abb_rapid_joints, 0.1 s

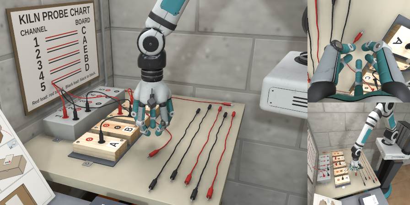R joints -29 31 120 0 29 51, 449 217 78, 0 -1 -100, 93 -37 0, 34, tips 0 -25 146, 24 -8 146, 14 20 146, -14 20 146, -24 -8 146. Torso joints 767. Base. Camera 34 858 468, 50 -78 -38, -84 -54 0
MoveAbsJ [-29.1,31.2,120.1,-0.4,29.1,51.3], vmax, fine, tool0;
g_MoveTo 33.7;
Set_thumb [0.0,-24.8,146.3];
Set_index [23.6,-7.9,146.3];
Set_middle [14.3,20.2,146.5];
Set_ring [-14.3,20.5,146.3];
Set_little [-23.5,-7.8,146.1];
Set_torso [767.0];
Set_base [0.0,0.0,0.0];

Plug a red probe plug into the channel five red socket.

MoveAbsJ [-29.5,33.2,120.3,0.7,26.4,52.2], vmax, fine, tool0;
g_MoveTo 33.3;
Set_thumb [0.0,-24.0,146.2];
Set_index [22.9,-8.1,146.5];
Set_middle [14.8,20.5,145.7];
Set_ring [-14.2,20.4,146.3];
Set_little [-23.6,-7.8,146.1];
